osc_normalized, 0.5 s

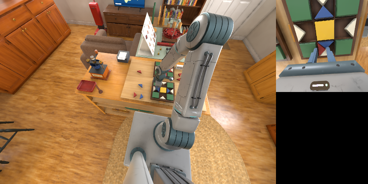R 457 79 50, -1 0 -100, -100 -1 1, 30. Base. Camera -12 162 757, 47 9 -88, 19 -98 0

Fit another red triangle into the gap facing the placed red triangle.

[0.049, 0.049, 0.109, 0.000, 0.001, -0.028, 0.32, 0.000, 0.000, 0.000]
